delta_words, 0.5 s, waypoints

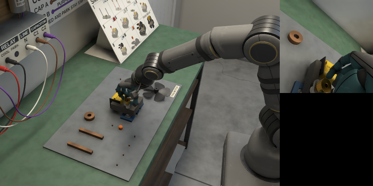R -20 678 776, 4 100 -1, -72 4 70, 17, tips 14 19 91, 14 60 92, 5 37 63. Base. Camera 1608, 2 63 77, 100 -3 0

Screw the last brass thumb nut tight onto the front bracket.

R left 1 up 1 tipnear 1 ccw 22 tipleft 1 open 1t500500500i499500500m500500500 B500500500
